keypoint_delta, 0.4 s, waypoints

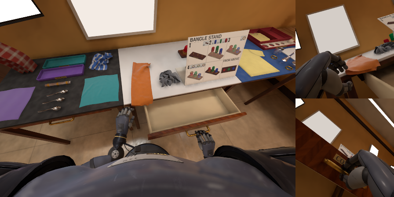R 321 662 150, -20 26 94, -7 -96 25, 0, tips 16 40 123, 22 51 124, 4 51 124, -13 54 121, -27 54 108. L -93 551 236, 27 58 77, 13 77 -63, 34, tips 15 -23 124, 21 -72 126, 4 -72 125, -12 -72 122, -28 -74 109. Base. Head -3 58. Camera 1344, 0 85 53, 100 0 0

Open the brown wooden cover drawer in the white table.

R501498487498504499498496501t506533482i497484492m500496498r501495498l502496499 L499500499502503498500496504t500500500m500501500l500500500 B499500500
